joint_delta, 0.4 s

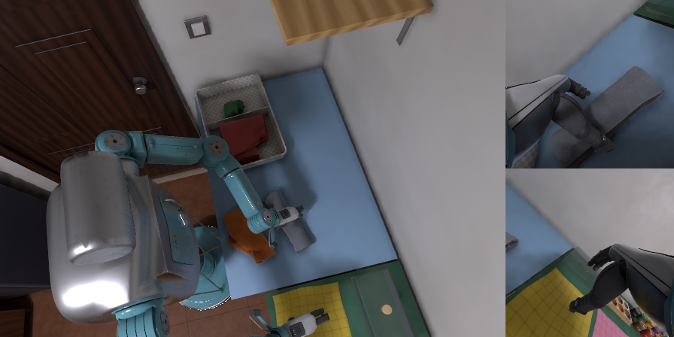R joints 2 87 -27 130 11 -42 80, 427 -363 988, 28 0 -96, 96 0 28, 80, tips 15 -1 124, 21 94 126, 4 94 125. L joints 64 1 -97 73 23 -78 98, 494 -34 851, 2 1 -100, -98 -19 -2, 96, tips 15 12 123, 21 -102 125, 4 -106 126. Torso joints 383. Base. Camera 363 -256 2044, 5 37 -93, 95 -32 -7

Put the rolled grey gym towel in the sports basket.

Rt500500500i500500500m500500500 L482491493468482523505500t500500501i500496498m500500500 B500500500
